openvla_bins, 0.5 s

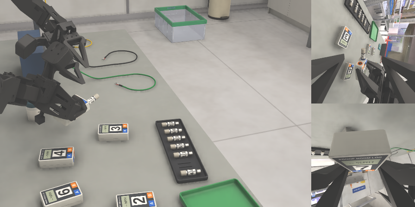R -181 1 875, 45 14 88, -78 -42 46, 44. L -180 -76 932, 55 77 -32, 29 -53 -79, 66. Camera 561, 2 -86 -51

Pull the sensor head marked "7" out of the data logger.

128 128 128 128 128 128 151 135 141 121 126 128 130 134
